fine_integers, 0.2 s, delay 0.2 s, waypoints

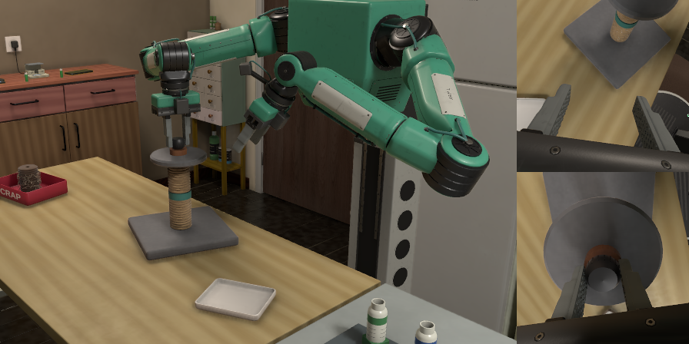R 541 -90 258, 0 1 -100, -100 9 0, 34. L 480 133 297, 24 -50 -83, -90 -44 1, 67. Base. Camera 1204 1216 659, -54 -78 -32, -82 57 0
54096,-9024,25766,-21122,23229,129,3430,48032,13274,29694,23287,-14411,7048,6723,0,0,0

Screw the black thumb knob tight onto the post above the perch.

54091,-9032,25832,-21290,23211,141,4330,48030,13366,29653,23313,-14443,7031,6792,13,-73,3
